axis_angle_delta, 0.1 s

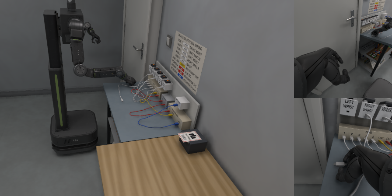R 492 -263 6, 19 48 -85, 93 -36 0, 12, tips 14 22 90, 14 57 91, 5 36 62, -8 34 56, -18 33 50. L 271 317 181, -14 -51 -85, -96 26 0, 11, tips 14 -23 90, 14 -56 91, 5 -36 62, -9 -34 56, -18 -33 50. Base. Camera 4 -1889 843, 32 81 -49, 94 -32 10

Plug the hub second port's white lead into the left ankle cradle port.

right position: 0.0 0.0 -0.1; rotation: -0.62 0.28 -0.73 0.1; gripper: 0.9; thumb: 0.0 0.2 0.0; index: 0.0 -0.3 0.0; middle: 0.0 0.0 0.0; little: 0.0 0.0 0.1
left position: 0.0 0.0 0.0; gripper: 1.0; thumb: 0.0 0.0 0.0; index: 0.0 0.0 0.0; middle: 0.0 0.0 0.0; ring: 0.0 0.0 0.0; little: 0.1 0.0 0.0
